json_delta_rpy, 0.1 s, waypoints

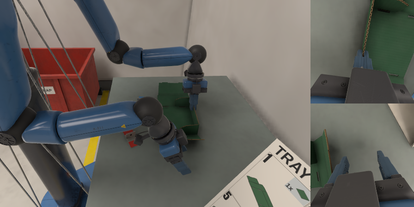R 430 -224 59, 50 -3 -87, -7 -100 0, 70. L 532 47 49, 2 -26 -97, -100 7 -4, 2. Base. Camera 300 -562 544, 8 79 -61, 100 -9 3

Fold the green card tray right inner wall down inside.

{"right": {"position": {"x": 6.9, "y": 79.7, "z": 50.0}, "rotation": {"roll": 0.2, "pitch": 0.2, "yaw": -0.6}}, "left": {"position": {"x": 0.4, "y": 0.5, "z": -2.9}, "rotation": {"roll": -0.1, "pitch": -0.1, "yaw": -0.1}, "grip": 0.00}, "base": {"forward": -0.3, "left": -0.1, "turn_left": 0.0}}
